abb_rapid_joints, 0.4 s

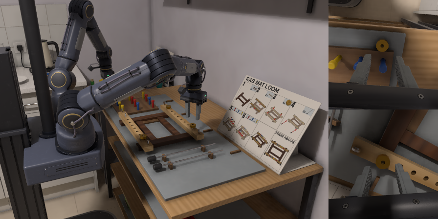R joints 12 57 42 73 -55 76 -172, 575 -132 119, 0 0 -100, -52 86 0, 40. L joints -18 24 -67 115 13 41 127, 318 429 108, 0 0 -100, 0 100 0, 40. Torso joints 514. Base. Camera -19 -1185 645, 37 85 -38, 92 -40 -1
T_ROB_R: MoveAbsJ [12.3,56.7,41.8,72.7,-55.5,76.2,-172.5], vmax, fine, tool0;
T_ROB_R: g_MoveTo 39.7;
T_ROB_L: MoveAbsJ [-18.0,24.5,-67.3,115.2,12.9,40.8,126.5], vmax, fine, tool0;
T_ROB_L: g_MoveTo 40.4;
Set_torso [513.6];
Set_base [0.0,0.0,0.0];

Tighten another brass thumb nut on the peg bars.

T_ROB_R: MoveAbsJ [12.7,58.2,40.9,73.5,-56.4,74.1,-172.0], vmax, fine, tool0;
T_ROB_L: MoveAbsJ [-18.0,24.5,-67.3,115.2,12.9,40.7,126.5], vmax, fine, tool0;
